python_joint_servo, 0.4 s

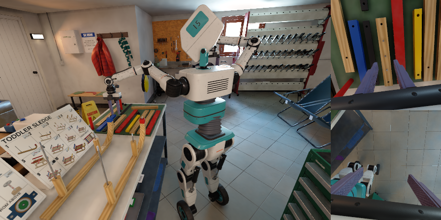R joints -2 131 33 110 -41 97 -143, 320 -300 366, 0 0 -100, 0 -100 0, 128. L joints 108 3 112 74 -114 -74 -106, 460 543 117, 0 -1 -100, -57 -82 1, 45. Torso joints 387. Base. Camera -707 680 602, 82 -41 -40, -46 -89 -4
right.servo_j([-0.040, 2.289, 0.574, 1.925, -0.718, 1.694, -2.497])
right.gripper.move(0.128)
left.servo_j([1.887, 0.056, 1.954, 1.299, -1.995, -1.299, -1.843])
left.gripper.move(0.045)
torso.move(0.387)
base.move(0.000, 0.000, 0.000)

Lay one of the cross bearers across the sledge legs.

right.servo_j([-0.041, 2.290, 0.574, 1.923, -0.718, 1.695, -2.498])
left.servo_j([1.871, 0.049, 1.962, 1.275, -1.991, -1.296, -1.846])
